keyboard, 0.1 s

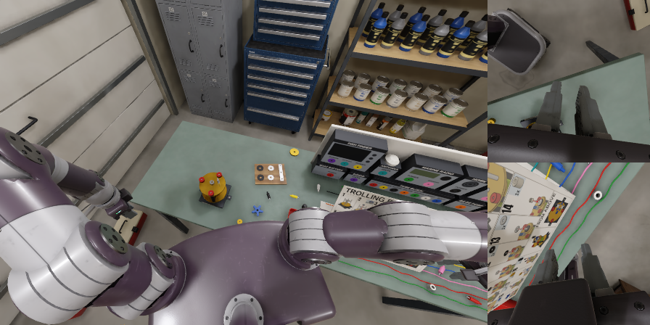R 672 692 35, 1 100 0, 42 0 -91, 34. L -412 654 211, -1 100 0, -67 -1 74, 22. Base. Camera 896, 0 84 54, 100 0 0

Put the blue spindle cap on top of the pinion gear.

R> a2 r1 L> a2 f1 B -2 -6 0.0
